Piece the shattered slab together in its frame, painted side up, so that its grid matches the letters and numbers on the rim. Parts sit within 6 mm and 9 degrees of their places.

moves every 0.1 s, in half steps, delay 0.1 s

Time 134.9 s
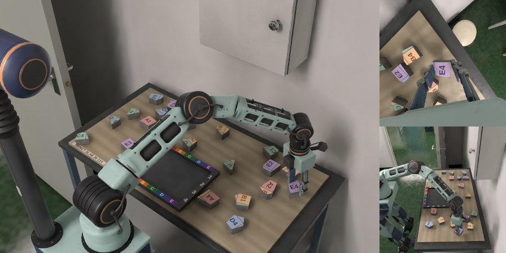C540 R583791516509600504543500410049e496689501

R400488503498524501500e420440535
R384496502498528501500e411440532
R375498503498532501500
R373498504499532503500
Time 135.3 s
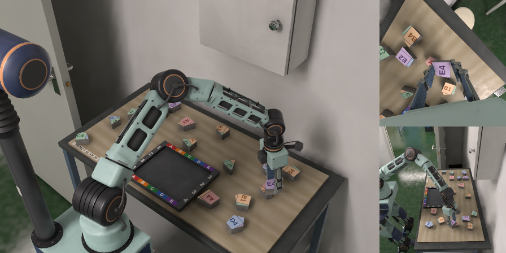C540 R559790517510599503524500403049e477675508

R375500503499530503500
R375500503499530503500
R373500504498532501500e405466507
R373500504498532501500e401472505
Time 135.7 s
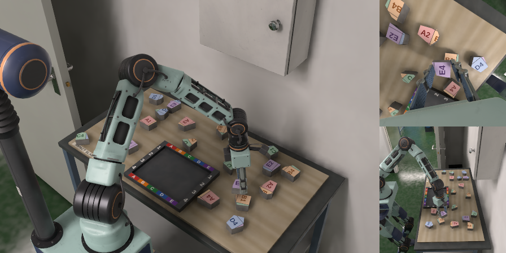C540 R531790517510599500500500400049e456665509

R375500503499530503500e402474497
R377498502499530503500e405478490
R375500503499530503500e402480485
R378500503500530500500
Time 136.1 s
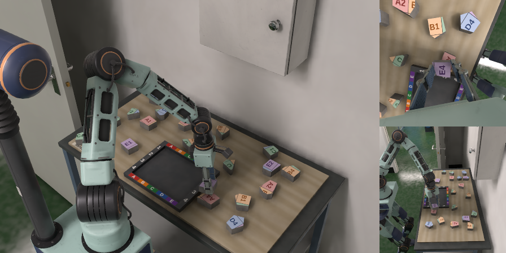C540 R503790517510600498477500403049e434659507

R391502502500528500500
R408506502498522501500
R442506502499514503500
R469506501499508503500
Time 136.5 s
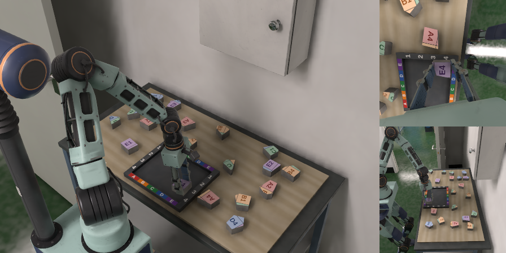C540 R484790517510599496461500408049e418658502

R489502502
hold
hold
hold
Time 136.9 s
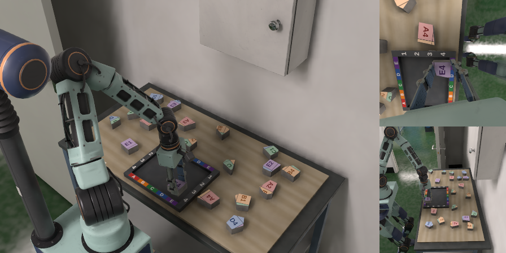C540 R482791518509600496460500409049e418658503

hold
R501504502500502500500
R503508501500504500500
R503514501
R500520500
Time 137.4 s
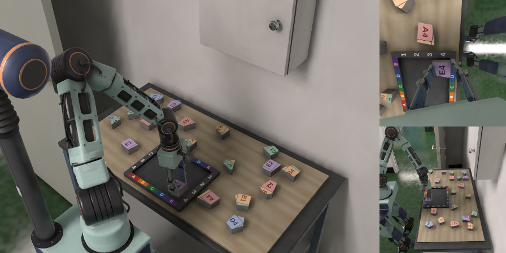C540 R483793518509600496458500409049e419659504

R500526500
R502526499
R501524497500500500500
R500522493
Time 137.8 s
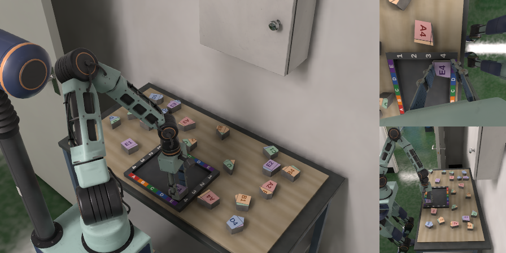C540 R483799518509600495458500409049e421662508

R501514494
R499506498500500500510
R500502500500500500507
hold
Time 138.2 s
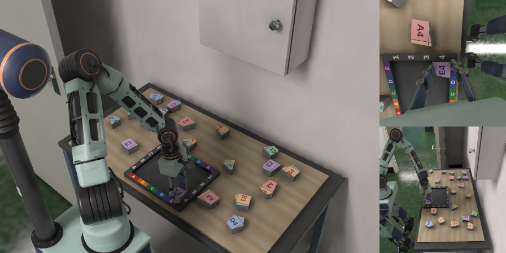C540 R483801517509599495458500409057e423663509

hold
hold
hold
R500480500e484496494
R504462499500502500500e479488485
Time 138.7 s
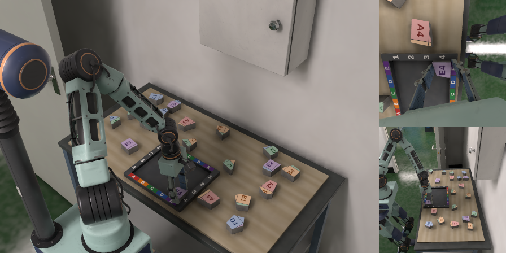C540 R483799517509600495458500409056e421662508

R519464500501506502500e502488489
R542476499501510504512e529496500
R565490498503514508500e556508516
R580498495505518508500e574518526
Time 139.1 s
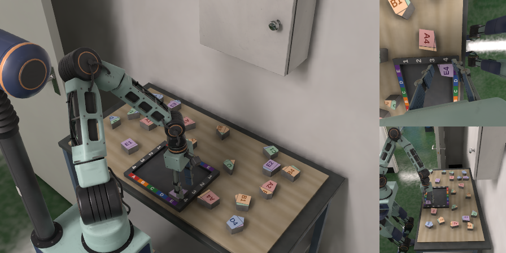C540 R491793517505600496452499413064e427661508

R580502495505518508500
R567502497506516506500
R544500498504510502500
R523500499503504501500
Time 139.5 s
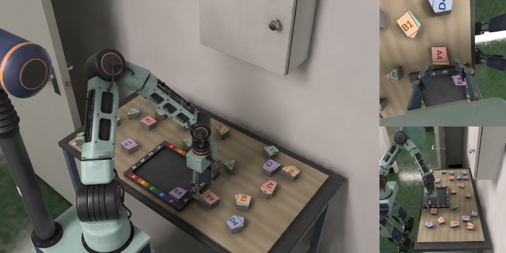C540 R506794516500600500442500419068e441665512

R507500500500502500500
hold
hold
hold
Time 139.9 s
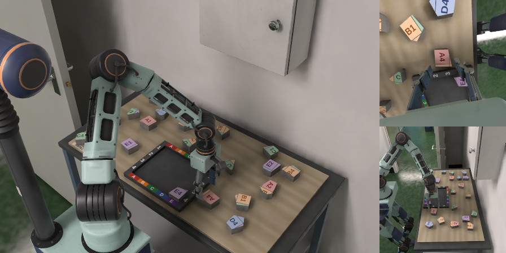C540 R507794516500600500441500419068e441665512

R500510500
R500522500
R500530500
R498532501
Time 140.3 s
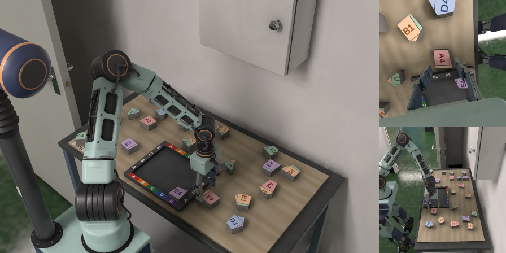C540 R507798516500600499441499419068e443667514

R498526501
R500518500500500500479
R500508500
R500504500
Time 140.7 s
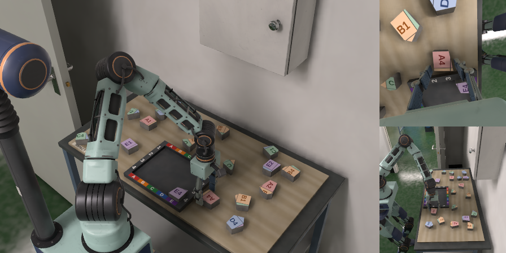C540 R507802516500600499441499419061e445669515

hold
hold
hold
R500490500
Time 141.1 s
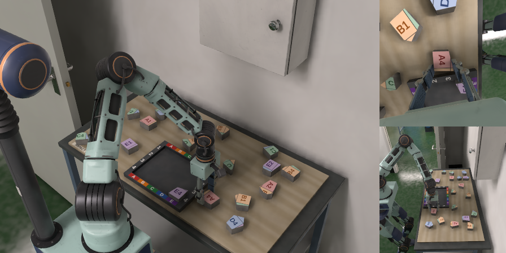C540 R507802516500600500441500419053e445669515

R500476500
R498454501502496499500e477476484
R494440502500488500500
R480450510500470500500
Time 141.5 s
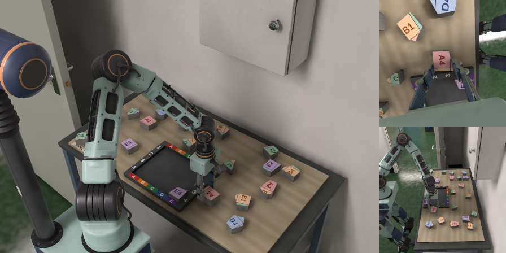C540 R506793516500600500445500417053e441664512

R470472517500450500500
R461488521500438500500
R458496523500430500500
R456498524500426500500e485482481
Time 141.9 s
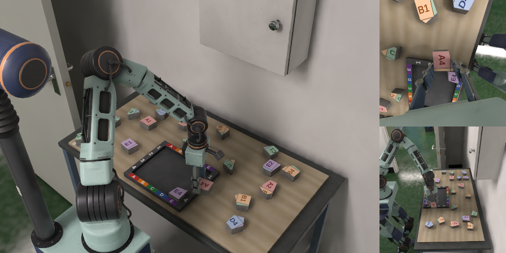C540 R498790521500600500487500401053e437658505

R456498524500428500500e486486483
R454500525500428500500e491484479
R456500524500428500500
R456498524500426500500
